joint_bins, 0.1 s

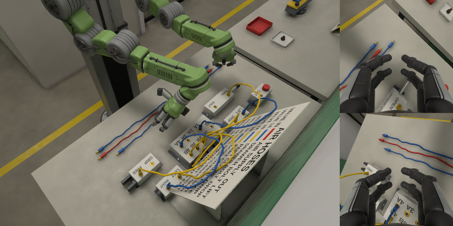R joints -17 25 64 4 85 155 7, 541 -174 141, -26 -53 -81, -48 79 -37, 20, tips 18 -18 146, 18 18 146, -18 18 146, -18 -18 146. L joints -3 -5 82 27 86 149 -25, 498 298 136, -18 51 -84, 76 62 21, 20, tips 18 18 147, 18 -18 147, -18 -18 147, -18 19 147. Torso joints 754. Base. Camera 931 -476 939, -41 38 -83, 69 72 -1

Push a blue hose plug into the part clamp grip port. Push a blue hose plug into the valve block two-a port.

130 116 139 126 122 126 114 41 128 128 128 128 128 128 128 128 128 128 128 128 128 123 131 127 123 124 123 42 128 128 128 128 128 128 128 128 128 128 128 128 128 128 128 128
